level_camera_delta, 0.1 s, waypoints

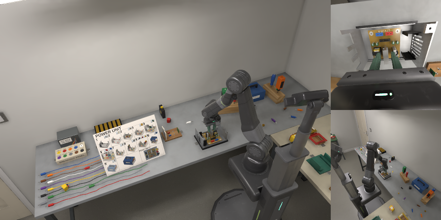R 225 1386 1285, 0 100 0, -94 0 -35, 30. Base. Camera 1470, -5 67 74, 100 8 0

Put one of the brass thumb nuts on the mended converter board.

R500492500500501500500 B500500500
